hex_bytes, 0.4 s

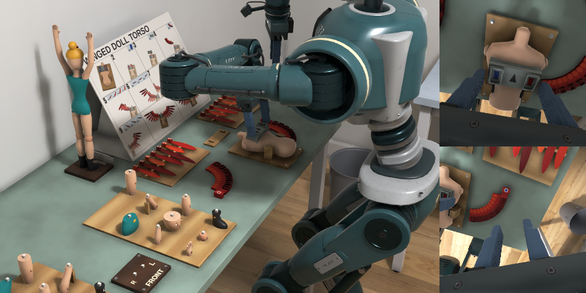R 160 711 1714, 1 100 0, -7 0 100, 30. L 110 832 1536, 18 98 -9, 48 -1 88, 77. Base. Camera 909, 0 50 86, 100 -1 0

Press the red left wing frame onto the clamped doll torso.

81D7F18A47FF8016DAB977EA8017968008008004D5800800800
